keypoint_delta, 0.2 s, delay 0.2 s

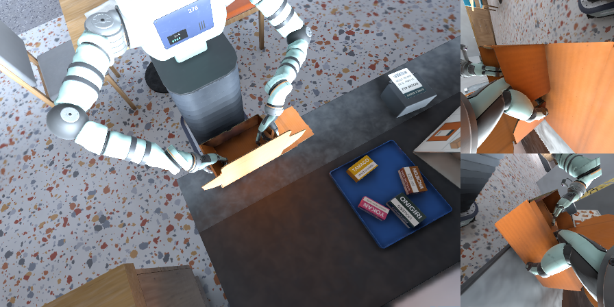R -164 879 303, 10 98 -19, 87 1 49, 38, tips 13 27 104, 17 77 105, 4 77 105. L 57 884 405, 41 72 -56, 91 -27 32, 20, tips 13 -28 105, 18 -39 97, 3 -84 104. Base. Camera 1682, -11 92 38, 99 12 0

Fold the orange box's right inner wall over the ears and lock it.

R501496495512503517485502502t504523491i498483500m500493499 L500508500487502494516495505t501488496i499507496m504502503 B500500500
